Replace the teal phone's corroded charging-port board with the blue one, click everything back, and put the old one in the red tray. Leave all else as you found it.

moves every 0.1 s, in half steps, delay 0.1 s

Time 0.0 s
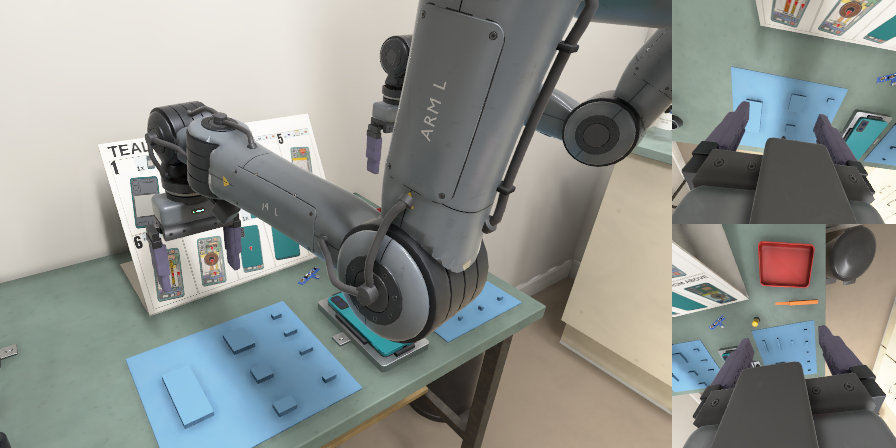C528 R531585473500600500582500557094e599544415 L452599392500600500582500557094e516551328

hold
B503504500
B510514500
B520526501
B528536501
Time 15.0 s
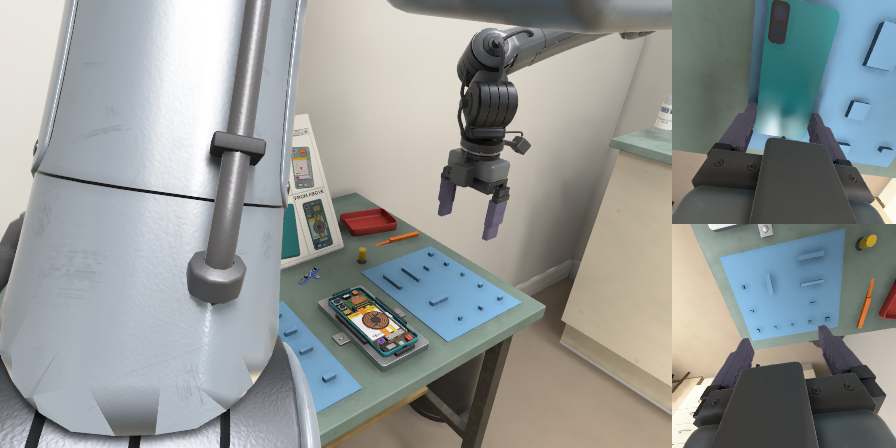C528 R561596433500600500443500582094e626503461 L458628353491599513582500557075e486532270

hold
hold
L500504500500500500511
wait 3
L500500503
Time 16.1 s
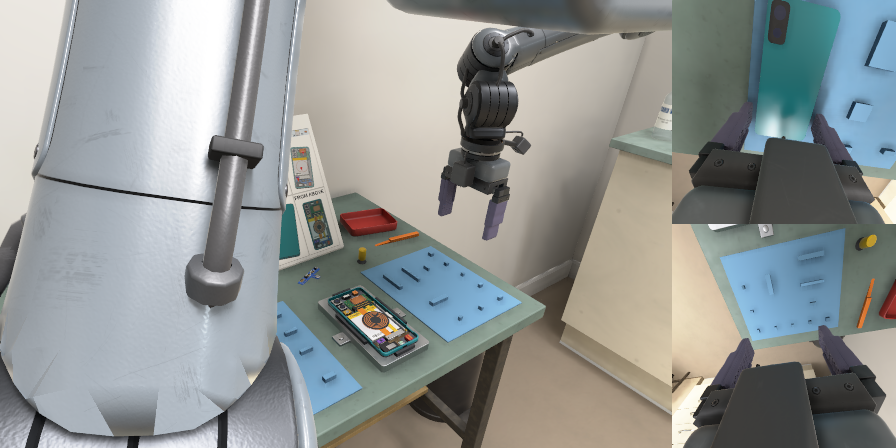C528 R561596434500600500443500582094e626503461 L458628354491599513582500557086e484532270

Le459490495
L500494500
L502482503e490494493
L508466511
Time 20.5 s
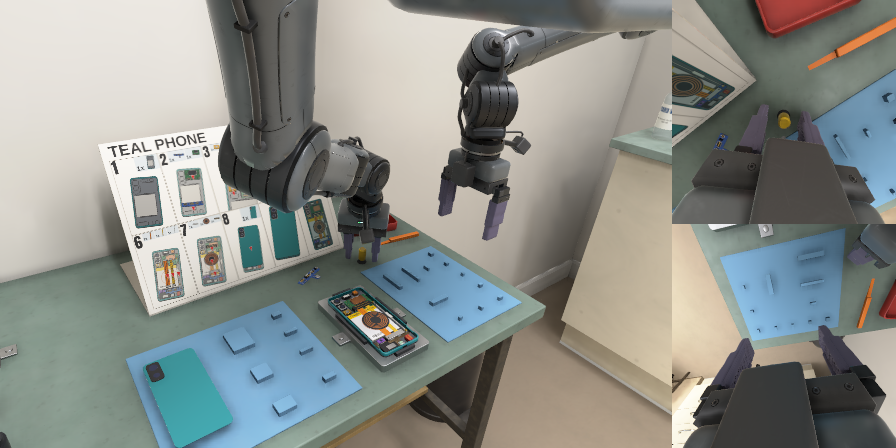C528 R561596433500600500443500582094e626503461 L517628455504597526598500483044e485541363

hold
L502500499500500500460
L500500500500500500460
L500500500500500500460
hold
L500500500500500500465
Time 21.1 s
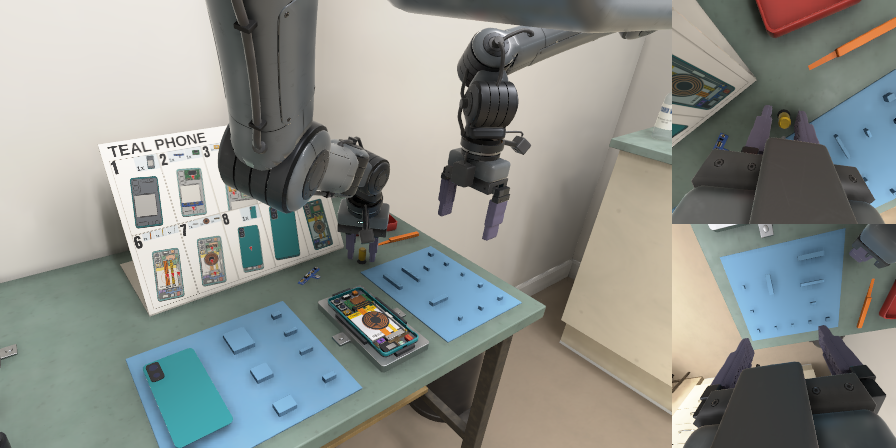C528 R561596434500600500443500582094e626503461 L517628455504597526598500483020e485541363

hold
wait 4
L500500500
L500492500
L500480497
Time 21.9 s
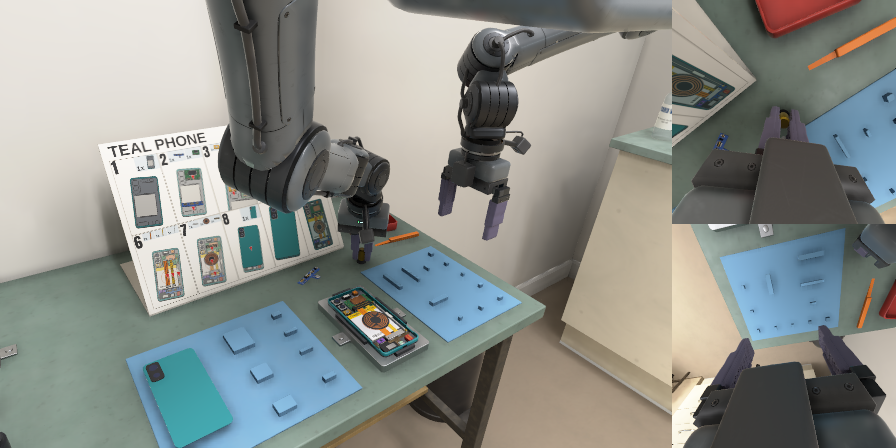C528 R561596434500600500443500582094e626503461 L517628455504597526598500483014e485541363

L501464492
L500452483
L501444464
L505446445
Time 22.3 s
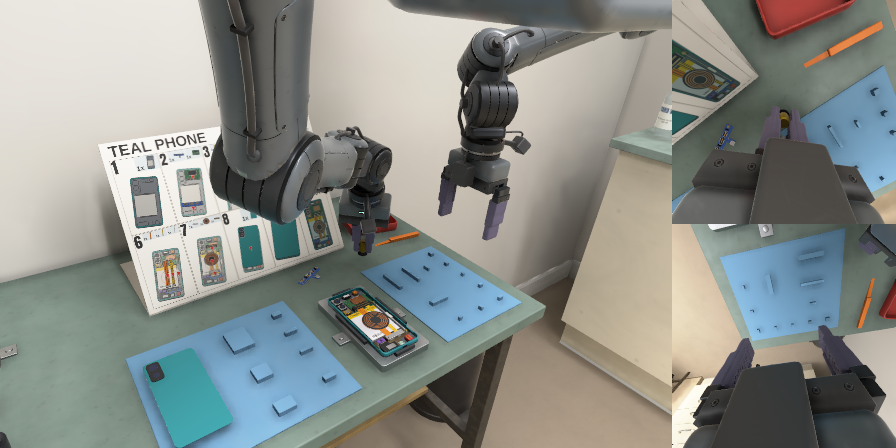C528 R561596434500600500443500582094e626503461 L517619452504596526599500483014e482545356

L505464425
L504482410
L506494402
L507500401
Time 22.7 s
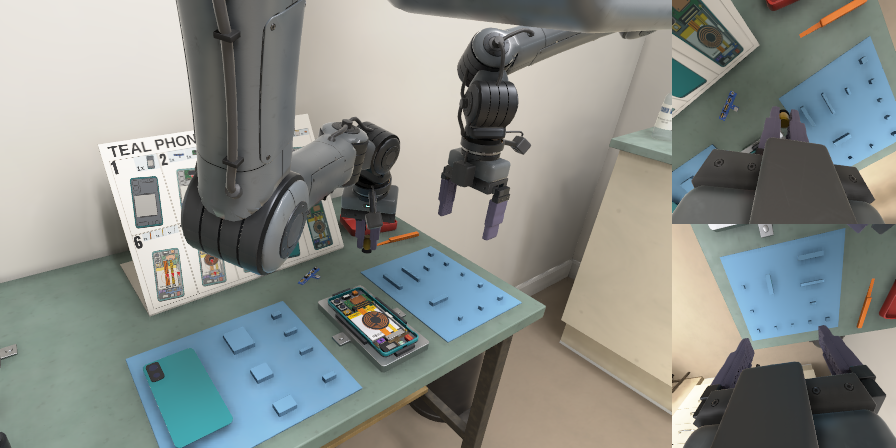C528 R561596434500600500443500582094e626503461 L518612438504596526598500483014e480549342

L507502401
L506504402
L505510408
L505518418
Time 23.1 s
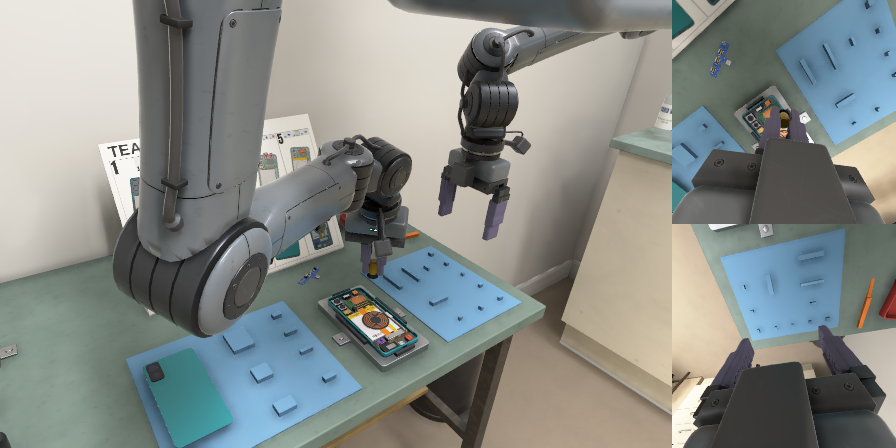C528 R561596433500600500443500582094e626503461 L519612413504597526599500483014e469549322

L504522440
L503522466e474492492
L502514486e488498501
Le498500501
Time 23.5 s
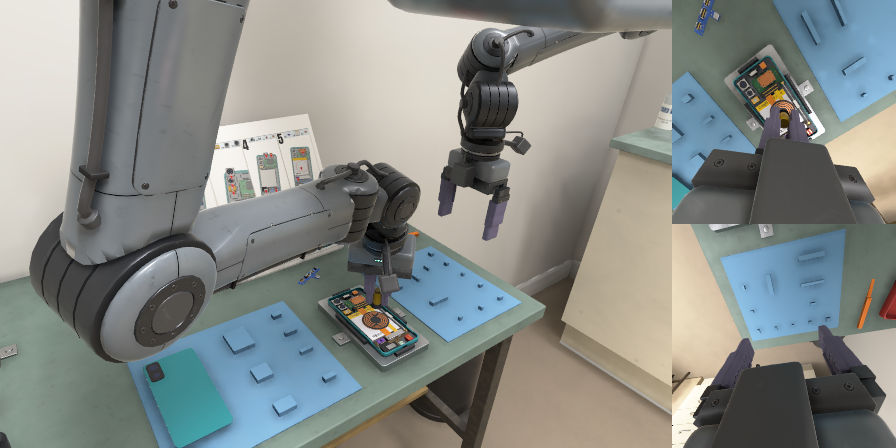C528 R561596433500600500443500582094e626503461 L520616402504597526598500483014e463547318

hold
hold
hold
L500510500
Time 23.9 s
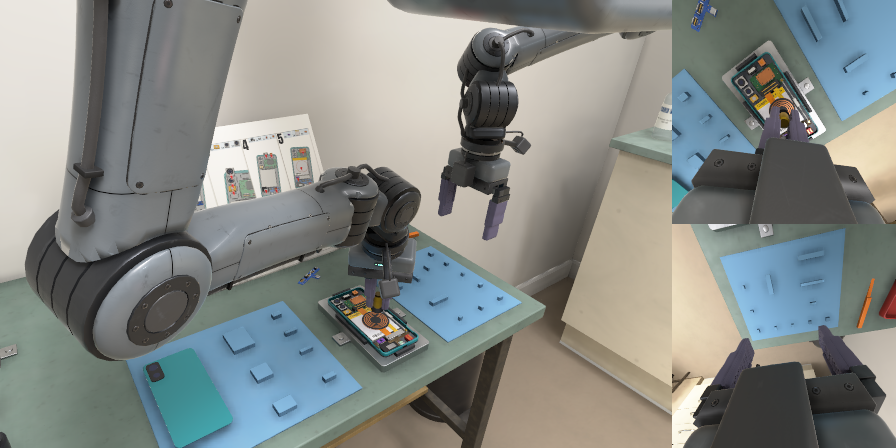C528 R561596434500600500443500582094e626503461 L520617402504597526598500483014e463547318

L500522500
L498526501499500498500
L498524501
L500518500
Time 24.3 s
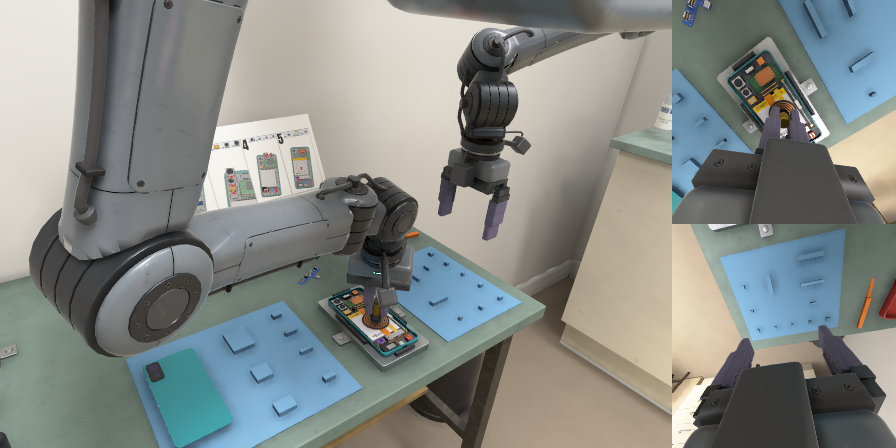C528 R561596433500600500443500582094e626503461 L520621402505597525598500483014e463547319

L500512500
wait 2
L500502500
L500492500
L500464500
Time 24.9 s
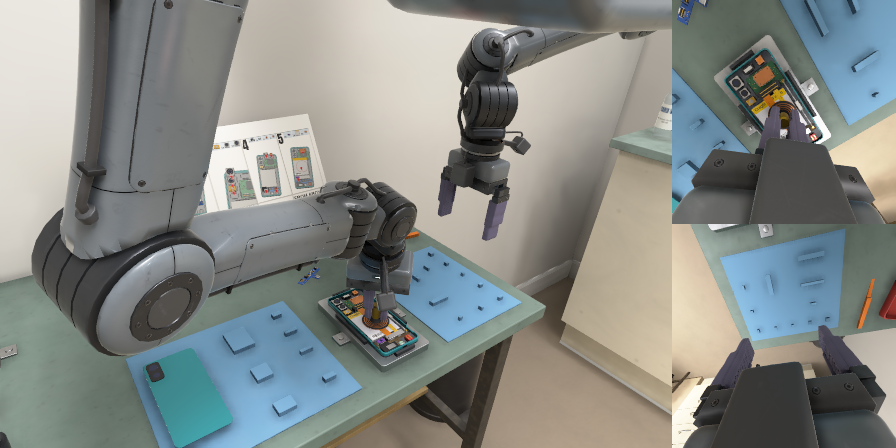C528 R561596433500600500443500582094e626503461 L520622402505597525598499483014e463547319

L500440500
L499456498
hold
hold
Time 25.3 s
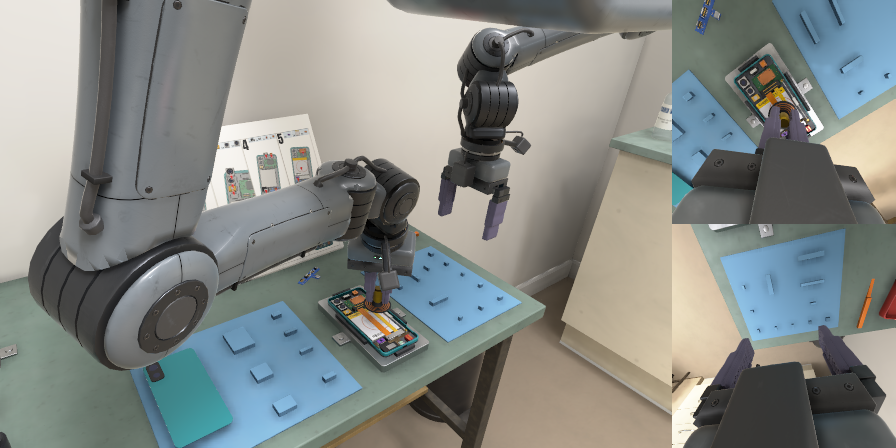C528 R561596433500600500443500582094e626503461 L520613402505597525598499483014e465548316

hold
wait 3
L501500502
L503500500
hold
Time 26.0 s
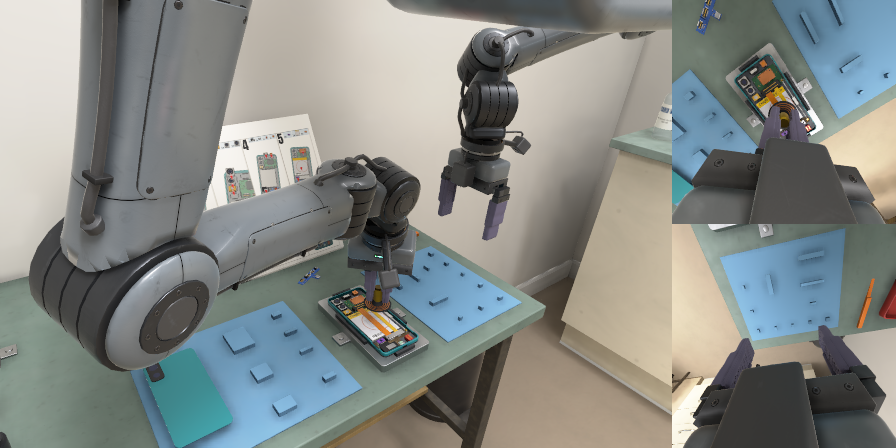C528 R561596433500600500443500582094e626503461 L520613402505597525598499483014e465548316

hold
hold
R500500500500500500460 L483500490
R500500500500500500460 L463500480
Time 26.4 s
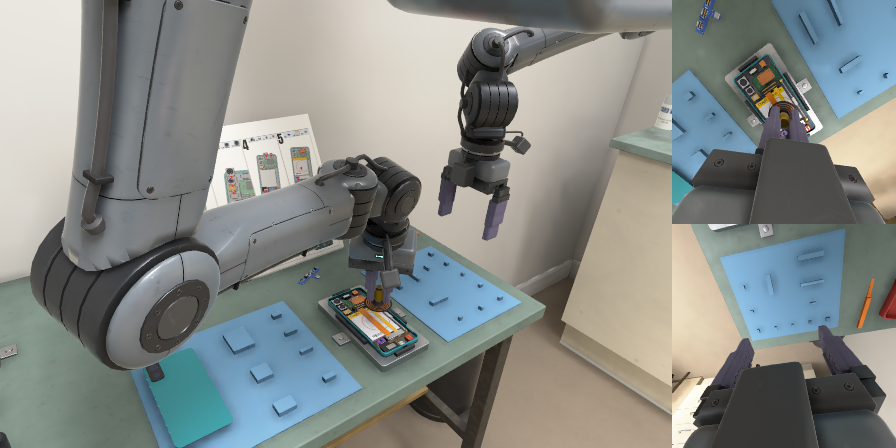C528 R561596434500600500443500582094e626503461 L519613401505597525598500483014e464547315

R499500498500500500460 L439500463e468482452
R498500497498500501500 L420500451
R485500483498500504500 L409500445
R471500467495500506460 L410500444
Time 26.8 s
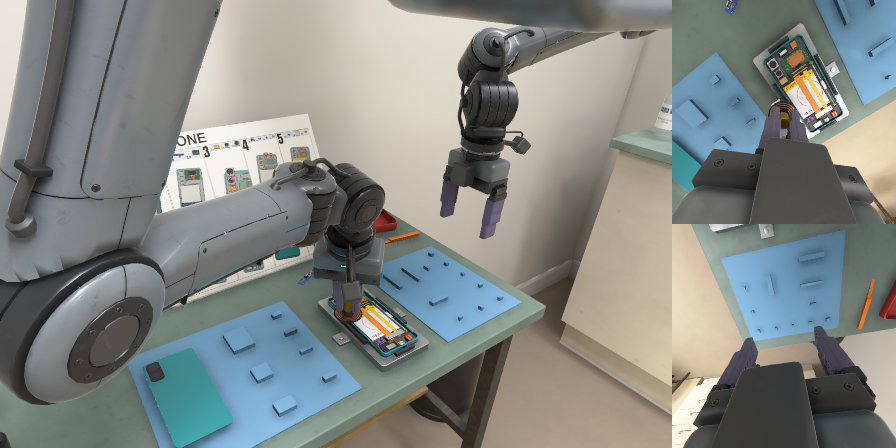C528 R560596432499600500443500582068e625504461 L503613391505597525598499483014e457542302

R452500444491500511460 L409500445
R434500426489502515461 L408504448e450454447
R427500417489502515500 L415516450
R426502415490500517500 L427532457
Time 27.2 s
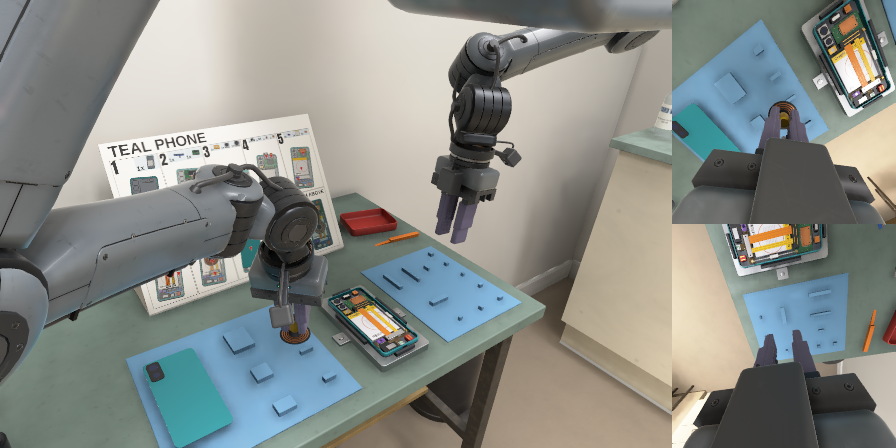C528 R549596419490599493443500582018e621509460 L485614381505597525598500483014e450535292

R431510419489500515500 L451546469
R439522426491500514500e460544479 L472550481
R445546438494500509500e461546474 L487538492
R454568447e463550465 L496524498
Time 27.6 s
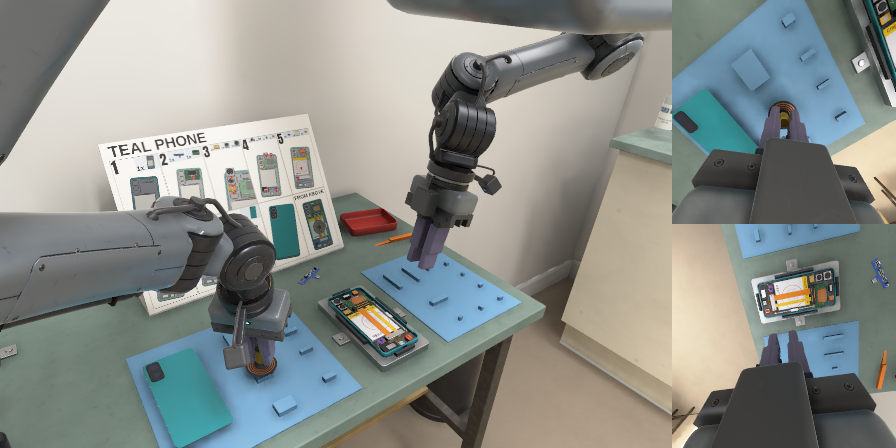C528 R534600402480597486443500582015e611519457 L476624375505597525598499483014e444530288

R460582452e465548461 L500514500
R468584459e467540465
R478568474e476530473 L502512499
R488546487e487518485
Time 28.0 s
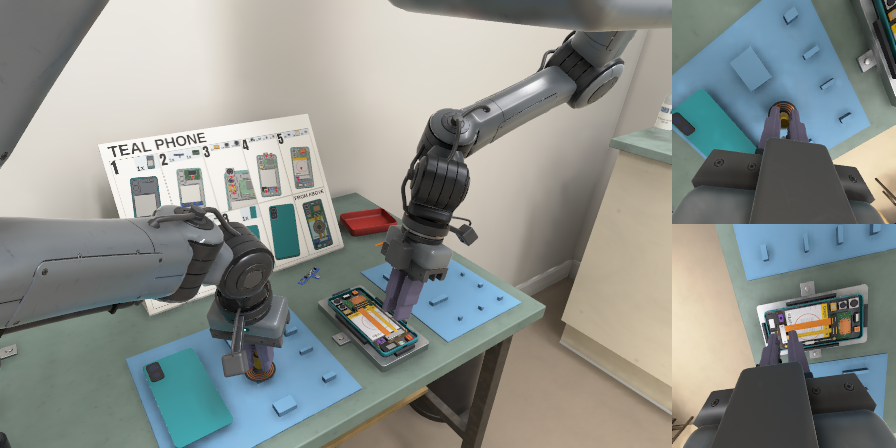C528 R525619392479597485443500582015e601531447 L475625375505597525598499483014e445530288

R498524494
hold
hold
hold
R501500502
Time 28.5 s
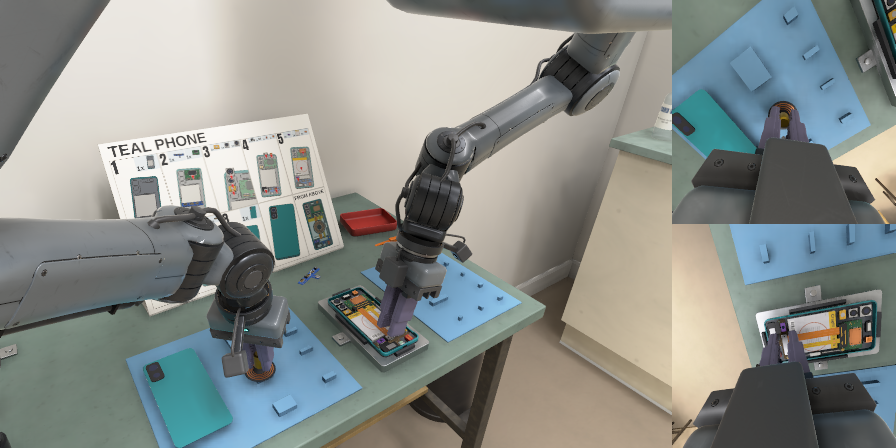C528 R525622391479597485443500582015e600532446 L475625375505597525598499483014e445530288

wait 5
R506500501
hold
hold
hold
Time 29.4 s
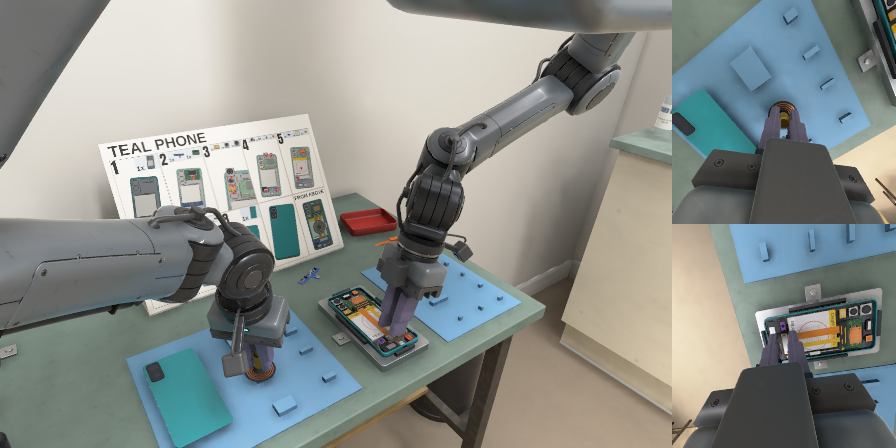C528 R525622391479597486443500582015e600532446 L475625375505597525598500483014e445530288

L503510500502500516500
L506508501505500531500
L506508501506500535500e498510521
L507510500505500534500e485514548
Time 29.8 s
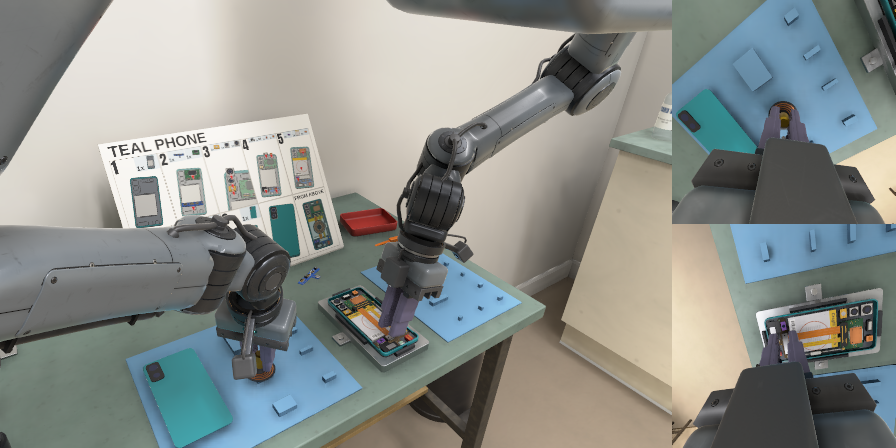C528 R525622391479597485443500582015e600532446 L476625375490595528597515483014e445531289

L506510498503500525500e489516553
L504506499502500516500
L503504498500502507500
L503498498500502503500
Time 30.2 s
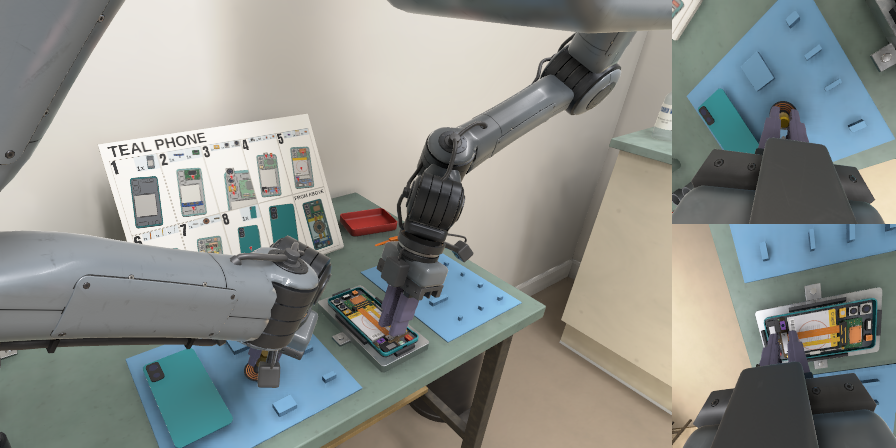C528 R525622391479597486443500582015e600532446 L476625375474592531593532484014e443533297

L500488497
L499476498
L490456493
L481434484
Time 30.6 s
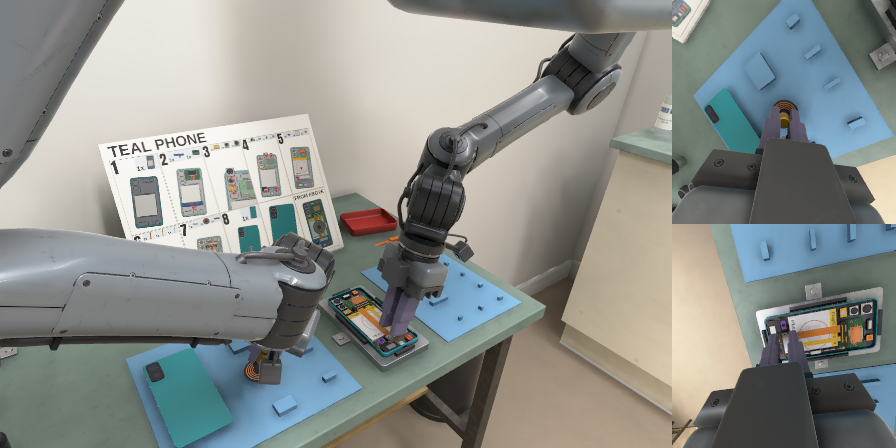C528 R525622391479597486443500582015e600532446 L476621375474592531593532483014e440531296

L472430478499498496500
L468440476499498491500
L470462479499500486500
L476484480497502482500
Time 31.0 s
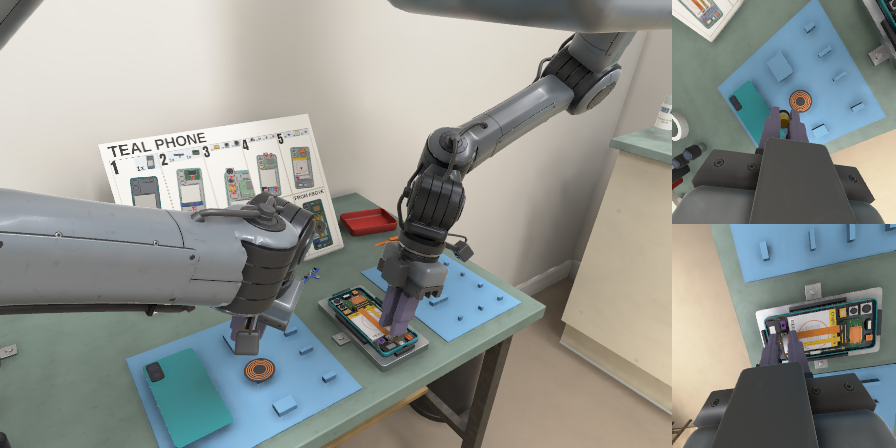C528 R525622391479597485443500582015e600532446 L470607370478593530595528484014e433519286

R500500500 L480498480496502481500
L478502476496500478500
L473504473496500474500e484464482
L469508468493500473500
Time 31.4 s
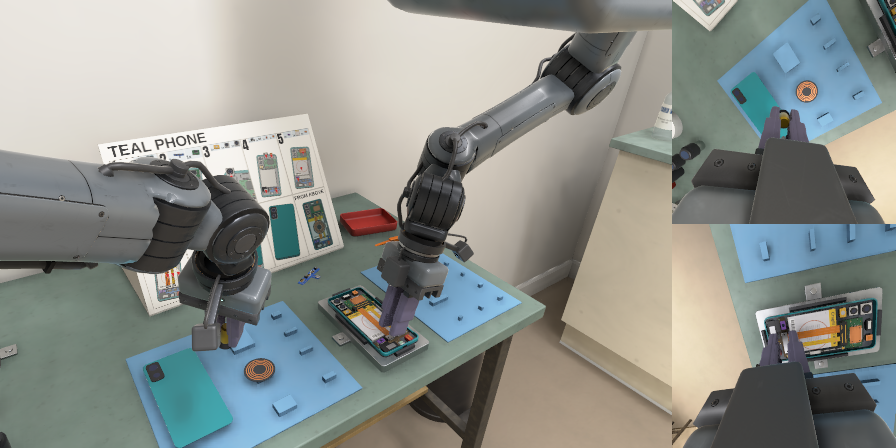C528 R525622391479597485443500582015e600532446 L465606365492596528598513482014e430510280

L476512473493500480500
L482510486497500490500
L494506495
R500500500 L499504498500500497500
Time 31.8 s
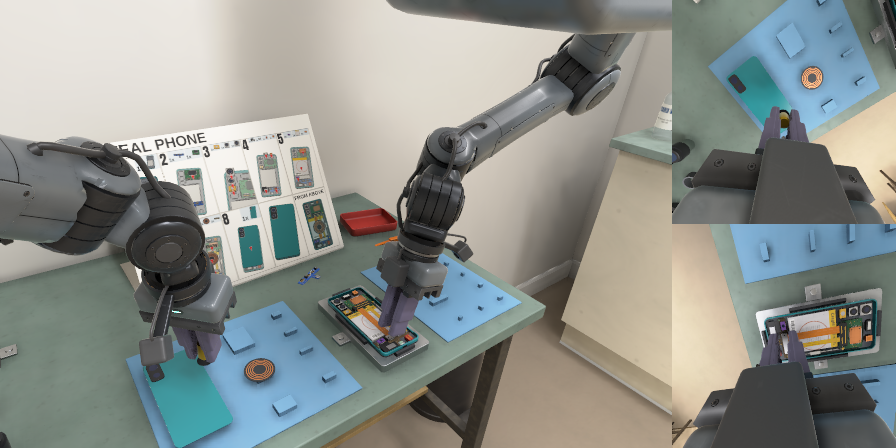C528 R525622391479597486443500582015e600532446 L460608361504597525598500482014e428506279

hold
L498500501500500500500
hold
hold
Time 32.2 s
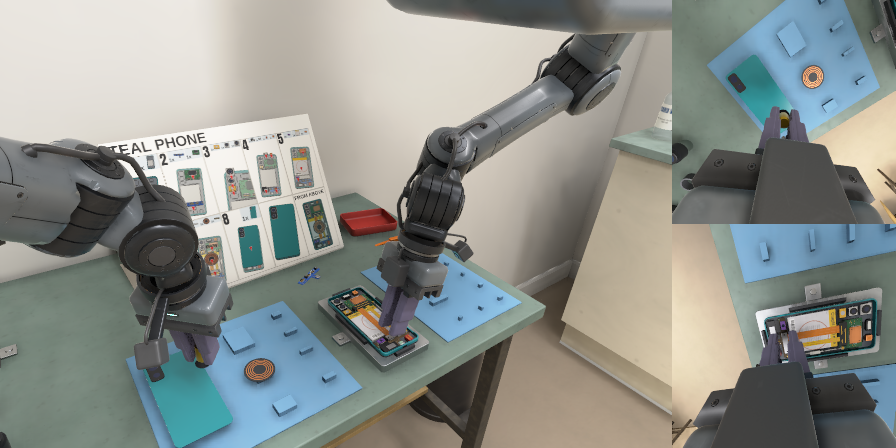C528 R525622391479597486443500582015e600532446 L460608361505597525598500482014e428506279

R500506500
R499510498498500501500
R499514498
R498516501
R498514501
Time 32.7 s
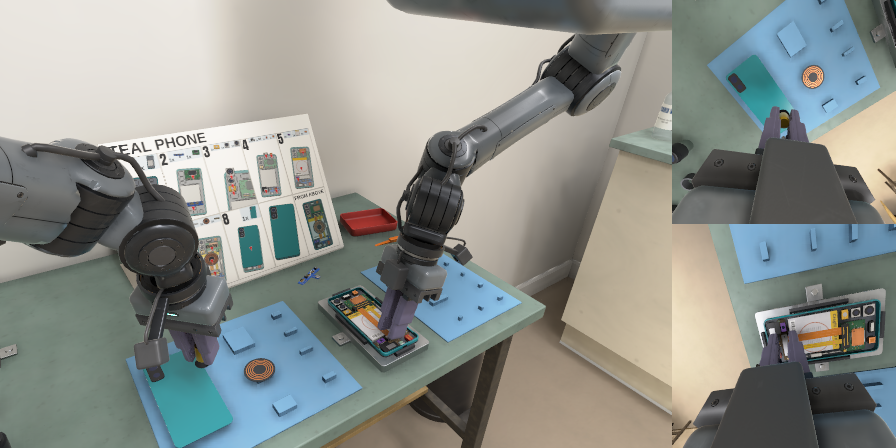C528 R525624391479597485443500582015e600533446 L460608361505597525598500482014e428506279

R499508498
hold
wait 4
R500504500500500500496
hold
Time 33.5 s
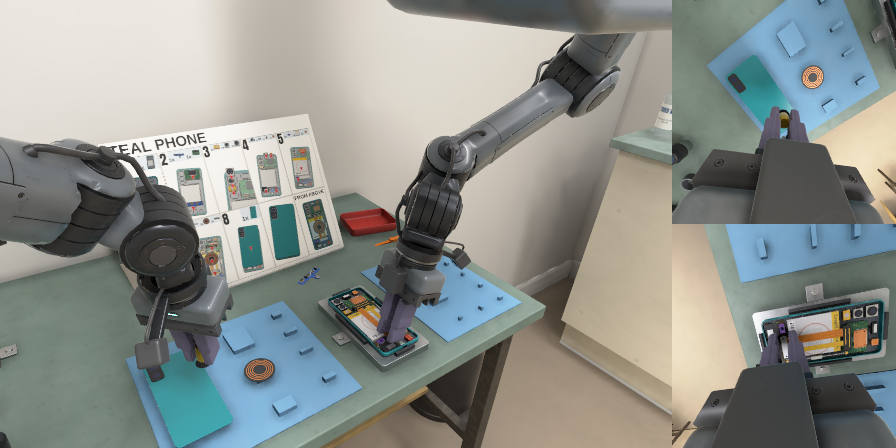C528 R525625391479597485443500582015e600533446 L460608361505597525598500482014e428506279

hold
hold
hold
R502504499498500501497
hold
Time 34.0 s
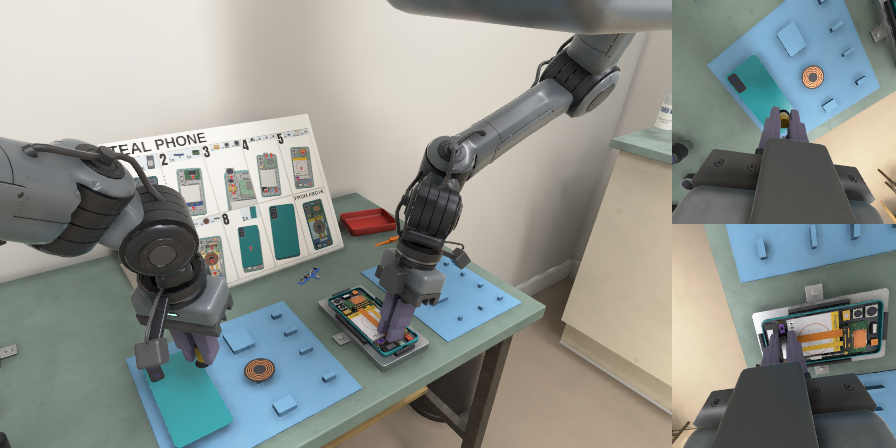C528 R525625391478596485443500582009e600533446 L460608361505597525598500482014e428506279

R502504499500500500497
hold
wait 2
R502500499
R502492499
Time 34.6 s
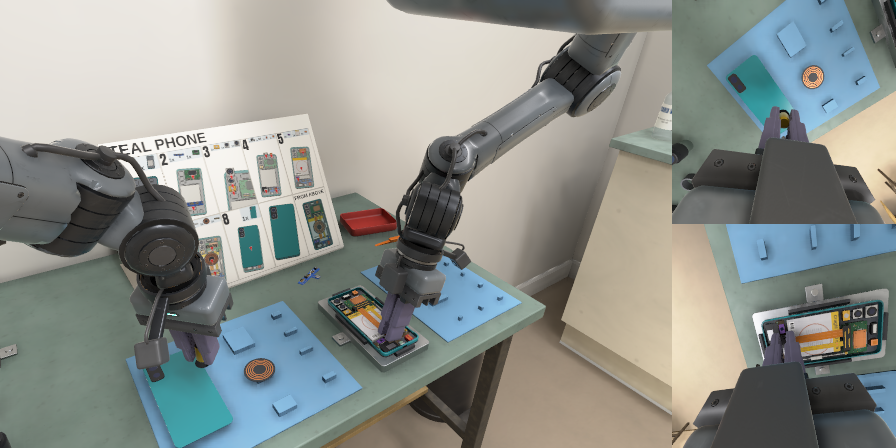C528 R525625391478596485443500582008e600533446 L460608361505597525598500482014e428506279

R500480500
R500474500
R500476500
R500484500
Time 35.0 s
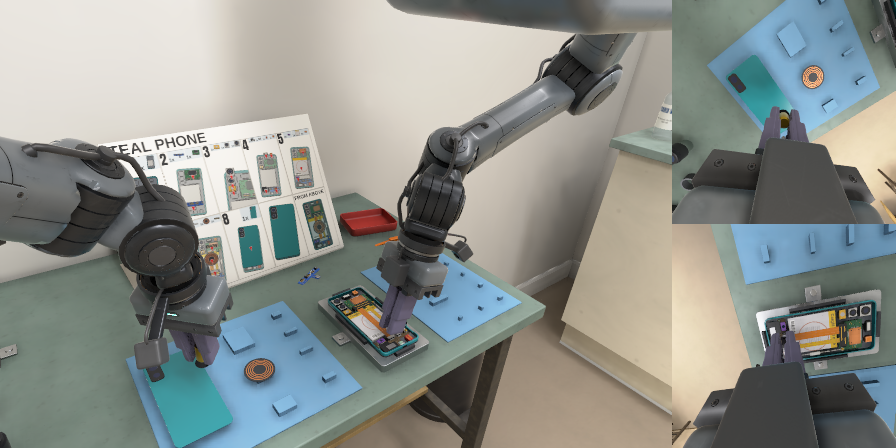C528 R525621391478596485443500582008e601532446 L460608361505597525598500482014e428506279

hold
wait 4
R497500500
hold
hold
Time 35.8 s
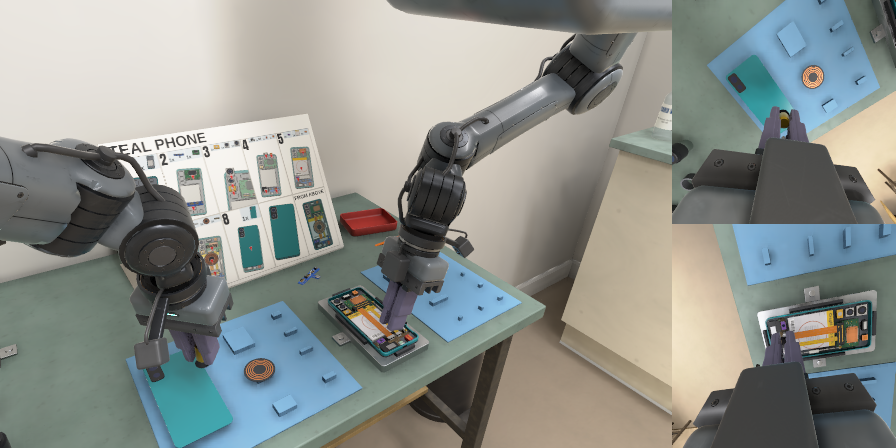C528 R524619391478596485443500582008e601532447 L460608361505597525598500482014e428506279

hold
R493500493
R482500486
R470500475
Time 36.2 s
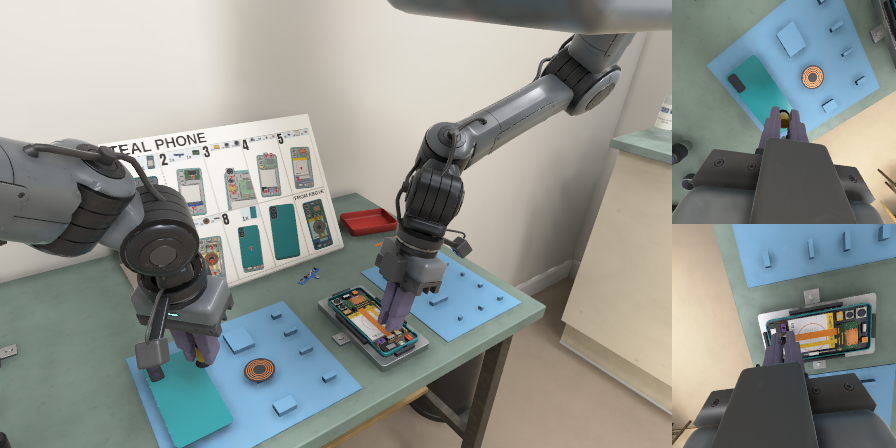C528 R523619390478596485443500582008e600532446 L460608361505597525598500482014e428506279

R461500469e455516483
R455500466e448518479
R455500466 L500500500
R454500464
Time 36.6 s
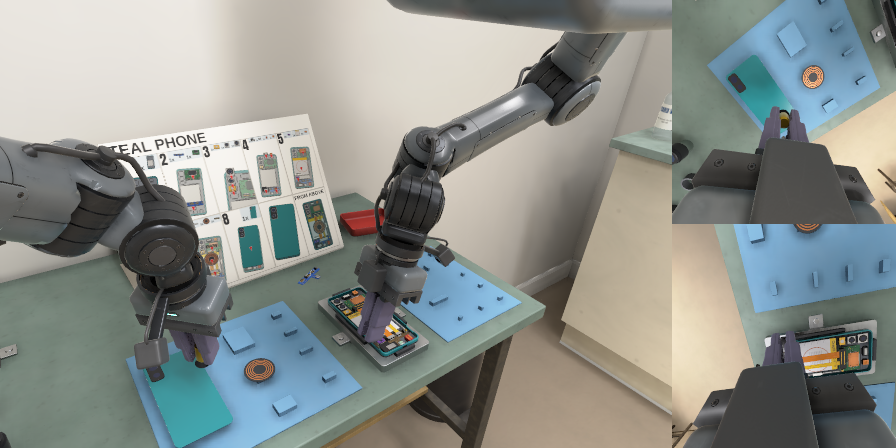C528 R515619383478596485443500582008e591536442 L460608361505597525598500482014e428506279

R454500464
R454500464
R458504466
R462516471
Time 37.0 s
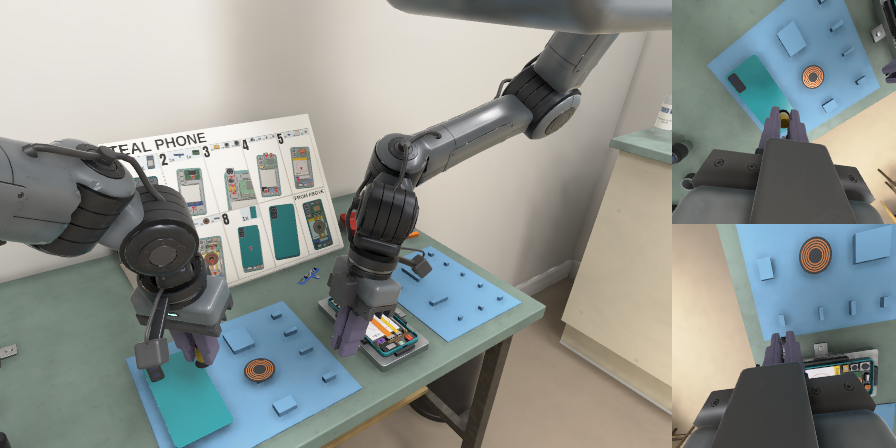C528 R505620375478596485443500582008e581540436 L460608361505597525598500482014e428506279

R468528476
R481532484
R489530491500500500497
hold
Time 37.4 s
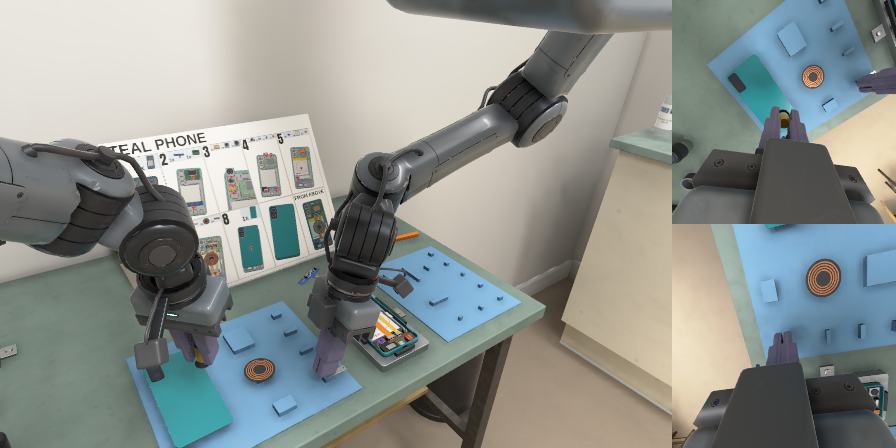C528 R499626371478596485443500582002e574542430 L460608360505597525598500482014e428506279

R499504498
hold
R500500500
hold
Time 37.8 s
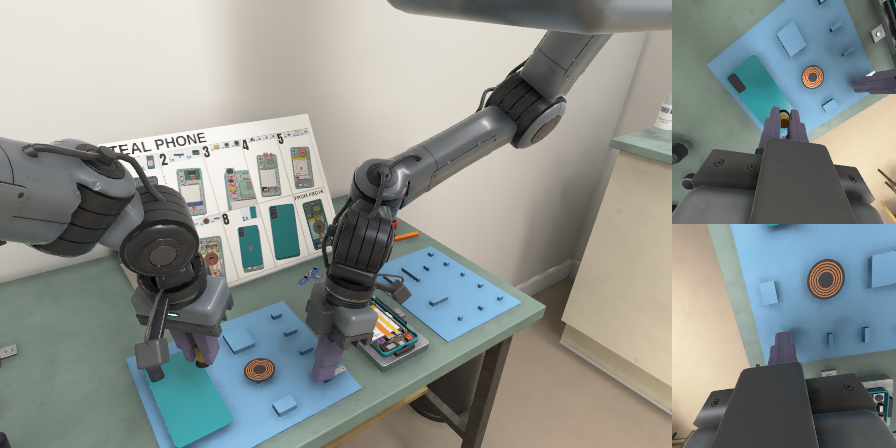C528 R498627370478596485443500582000e573542429 L460608361505597525598500482014e428506279

hold
hold
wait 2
R500498500
R500496500
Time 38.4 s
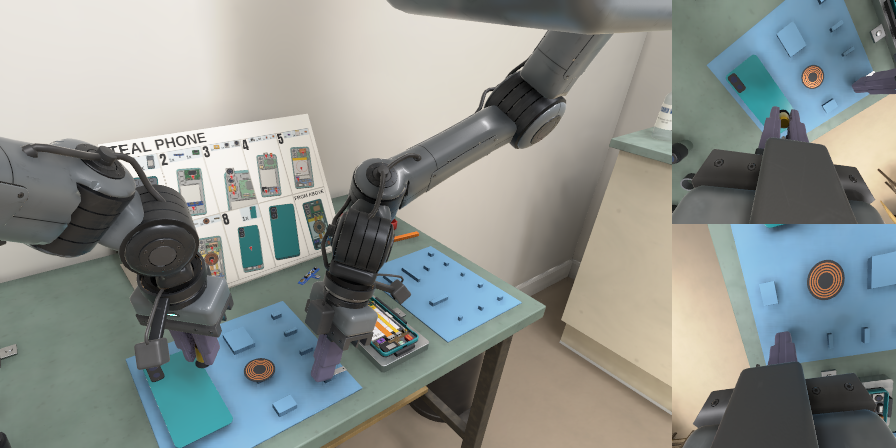C528 R498627370478596485443500582000e573542429 L460608361505597525598500482014e428506279

R500494500
R501492502498500501500
R504492502494500509500
R505492504489500515500
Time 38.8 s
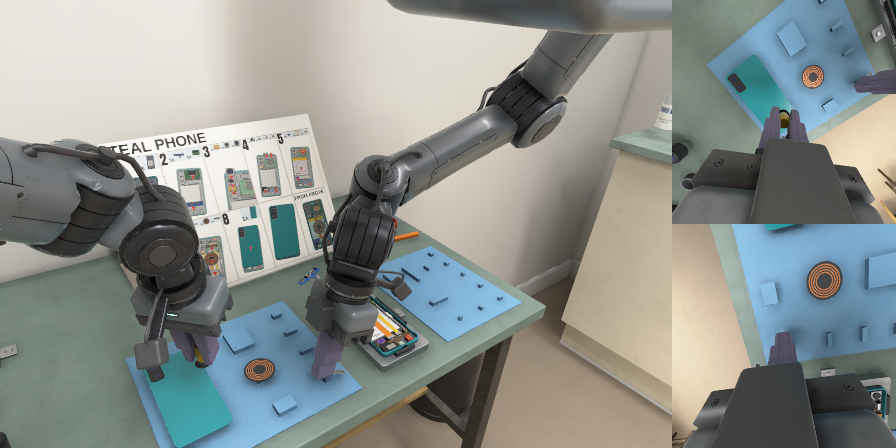C528 R498625370476596483443500582000e575542431 L460608360505597525598500482014e428506279

R509494506482502523500
R509492509478502528500
R510492510479502530500
R507494507481500528500
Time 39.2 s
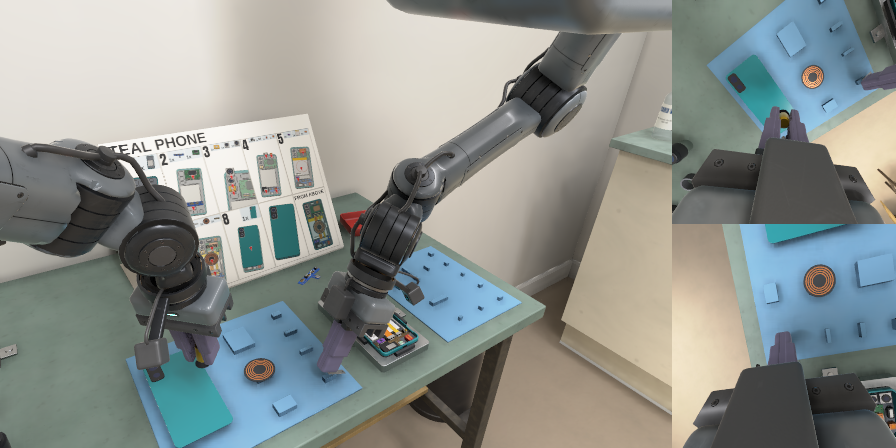C528 R500623372458586471444501583000e588539438 L460608361505597525598500482014e428506279

R507498503485500521500
R502500503492500513500
R500500503
hold
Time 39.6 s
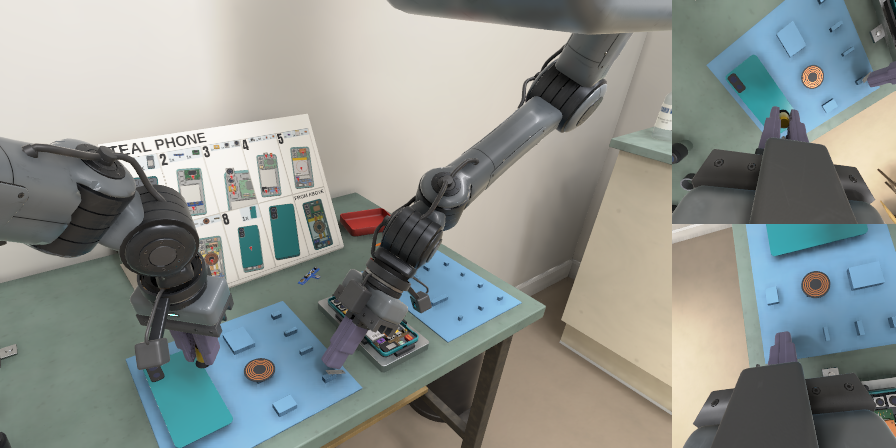C528 R501623373450579465444501583000e593538440 L460608361505597525598500482014e428506279

hold
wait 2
R500500500500502500515
hold
R502500499500500500500
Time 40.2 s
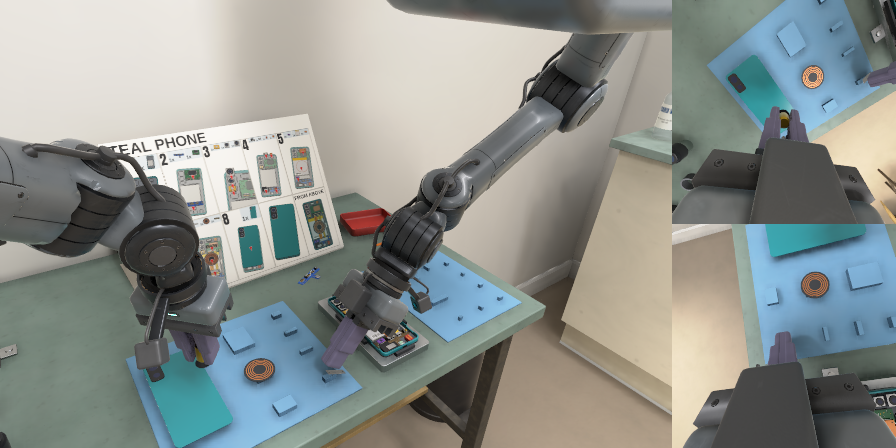C528 R501623373449579465444501583000e594538439 L460608361505597525598500482014e428506279

hold
hold
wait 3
R500506500500500497500
R500512500502500496500
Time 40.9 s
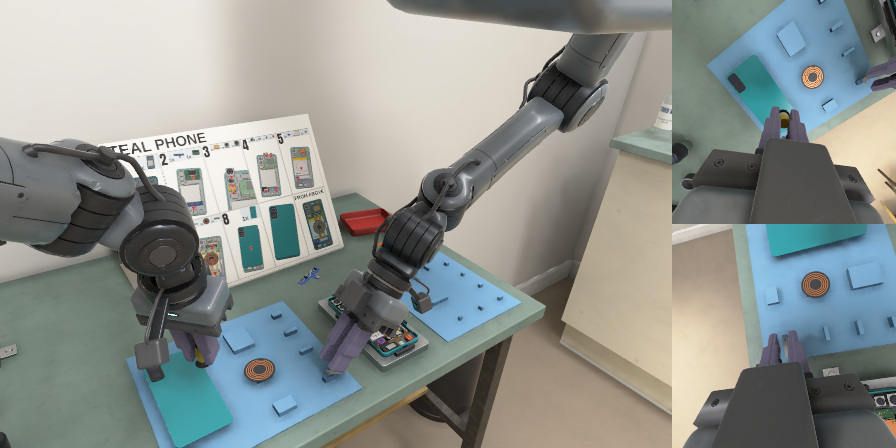C528 R501623373449579465444501583015e594538439 L460608361505597525598500482014e428506279

R500514500502500496500
R500516500502500496500
R501512502
R500506500
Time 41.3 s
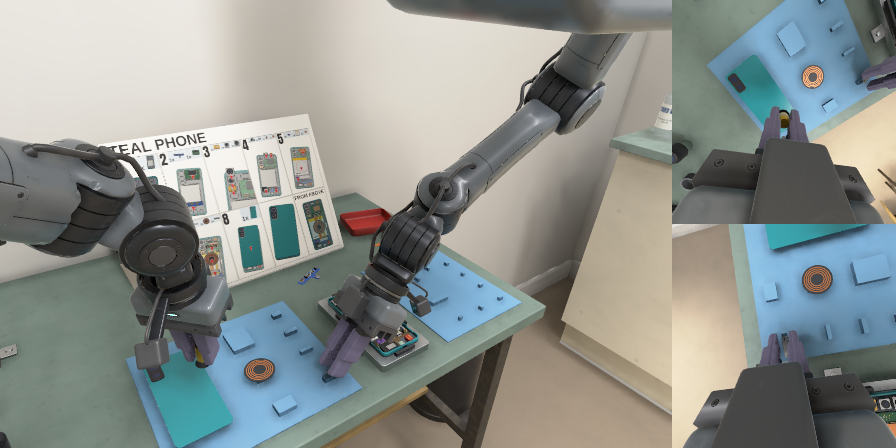C528 R501627373452581466444501583015e592539438 L460608361505597525598500482014e428506279

hold
R500502500
hold
hold
hold
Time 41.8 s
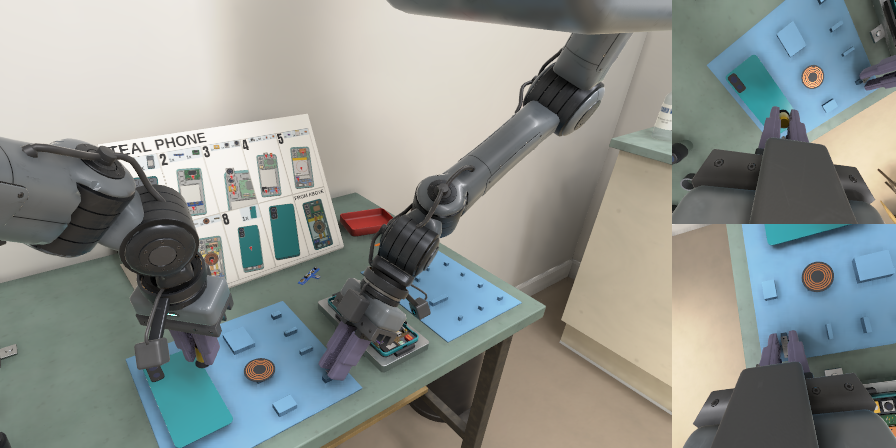C528 R501627373452581466444501583015e592539438 L460608361505597525598500482014e428506279

R500500500500500500496
hold
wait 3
R500500500500500500497
hold
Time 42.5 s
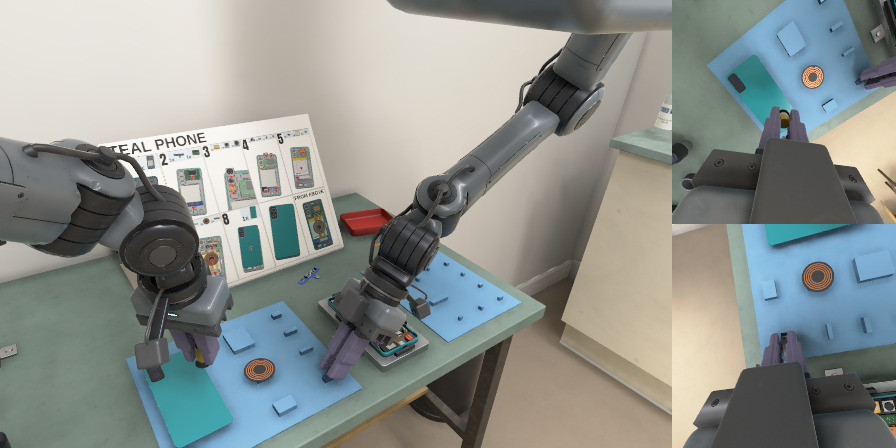C528 R501627373452581466444501583009e592539438 L460608361505597525598500482014e428506279

hold
R500496500
R500490500500500500497e496494508
R498478497502500499505
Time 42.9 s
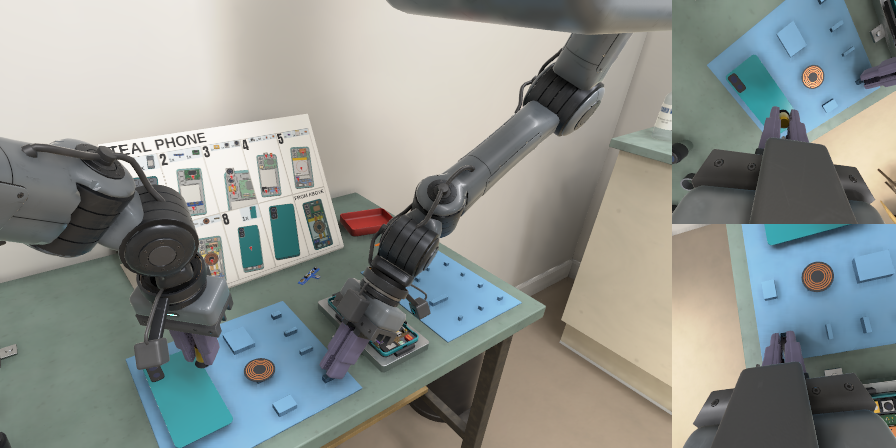C528 R501627373452581467444501583009e591539438 L460608360505597525598500482014e428506279

R494466495502500496500
R493470493505498489497
R491486494509498486500
R494496495506500488500
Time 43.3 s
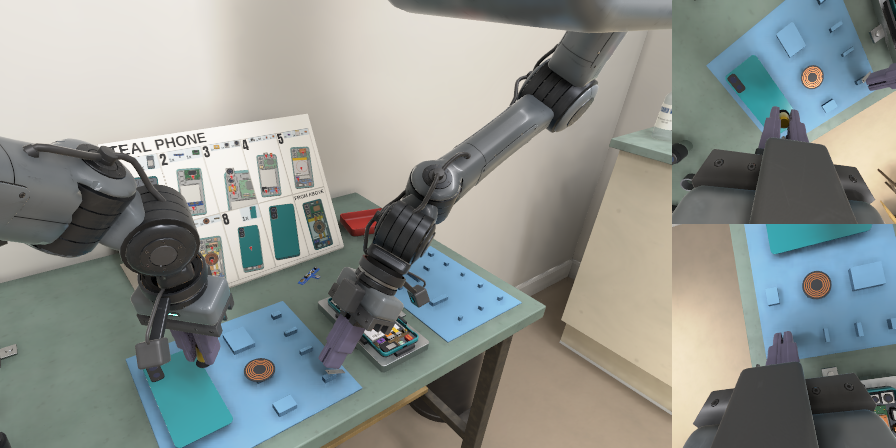C528 R500622372457585470444501583003e588538439 L460608361505597525598500482014e428506279

hold
R503500500
hold
hold
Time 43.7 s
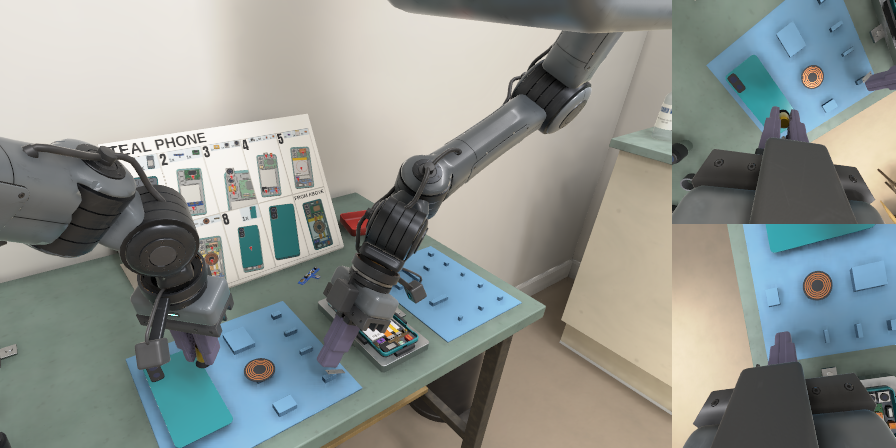C528 R500621371459587471444501583000e586538438 L460608361505597525598500482014e428506279

R500500500500500500515
hold
hold
hold
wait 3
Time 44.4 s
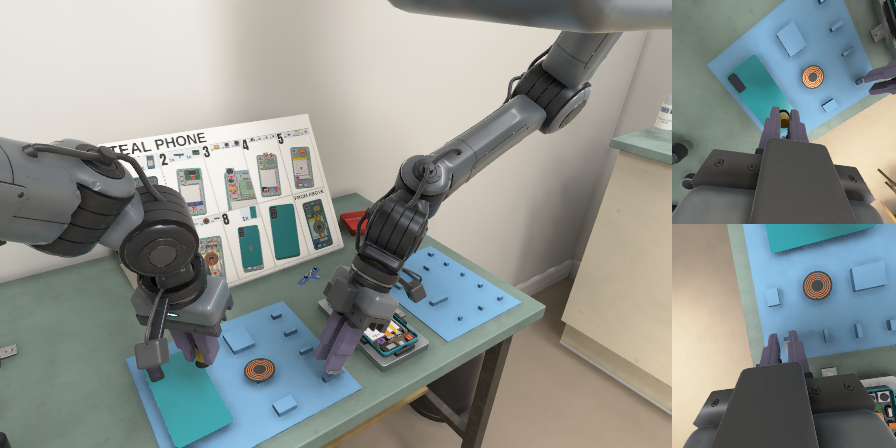C528 R500621371459587471444501583015e587538439 L460608361505597525598500482014e428506279

R500504500
R497508500
R497512500500500503500
R497516500
